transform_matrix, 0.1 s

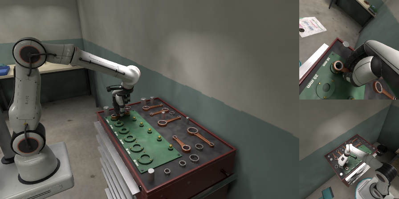R 509 121 40, -1 -2 -100, -1 100 -2, 11, tips 22 51 176, 34 84 178, 10 82 177, -15 61 79, -31 59 72. Base. Camera 197 -810 562, 44 80 -41, 87 -48 -1
matrix: -1.000 -0.015 -0.010 0.509 -0.015 1.000 -0.021 0.121 0.010 -0.021 -1.000 0.040; gripper: 0.011; thumb: 0.022 0.051 0.176; index: 0.034 0.084 0.178; middle: 0.010 0.082 0.177; ring: -0.015 0.061 0.079; little: -0.031 0.059 0.072
base: 0.000 0.000 0.000

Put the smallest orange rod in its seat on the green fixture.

matrix: -1.000 -0.017 -0.011 0.509 -0.016 1.000 -0.020 0.121 0.011 -0.020 -1.000 0.039; gripper: 0.000; thumb: 0.023 0.058 0.174; index: 0.033 0.080 0.177; middle: 0.010 0.079 0.176; ring: -0.015 0.062 0.079
